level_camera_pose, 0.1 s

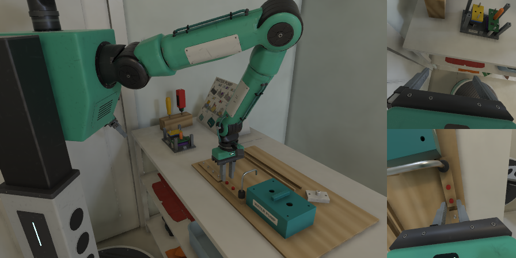R 110 551 819, -1 100 -1, -89 -1 -45, 26. L -379 514 1191, 46 85 24, 46 0 -89, 110. Base. Camera 610, -1 40 92, 100 3 0
R527638455499600499411499455026 L405628548546585524546500411110 B500500500

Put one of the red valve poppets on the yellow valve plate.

R527639455
